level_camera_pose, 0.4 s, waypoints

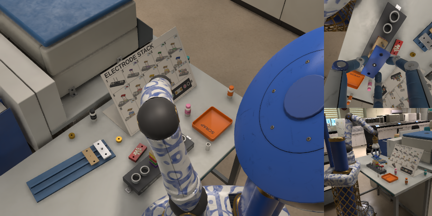R -4 1083 783, 0 100 0, -71 0 71, 44, tips 0 -33 146, 24 15 146, -24 15 146. Base. Camera 2111, 0 77 64, 100 0 0
R499771446500600500429500571044t500500500i500500500m500500500 B500500500

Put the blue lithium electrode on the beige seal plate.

R498771445501600500429501571028t500506498i497498499m505497499
